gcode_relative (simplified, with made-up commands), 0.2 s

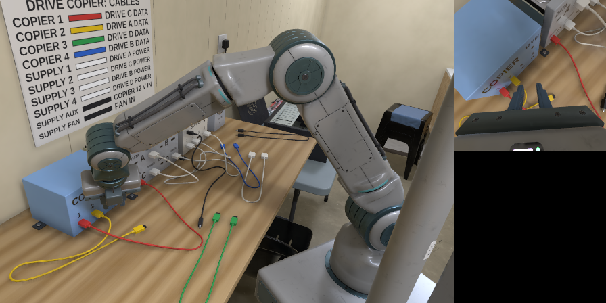R 403 476 76, 48 -6 -88, -11 -99 0, 26. Base. Camera -248 565 548, 76 -45 -47, -48 -88 6

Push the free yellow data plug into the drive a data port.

G91 G1 X-4.0 Y-5.2 Z0.9 A0.1 B0.0 C-7.9 S25.6
